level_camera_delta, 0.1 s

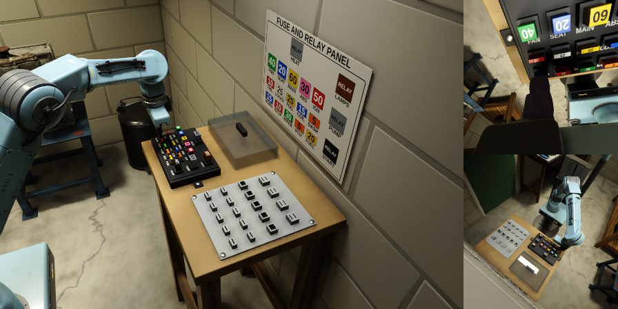R -217 591 852, 0 100 0, 41 0 -91, 0. Base. Camera 1509, 0 63 78, 100 0 0

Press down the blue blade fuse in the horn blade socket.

R500509499 B500500500
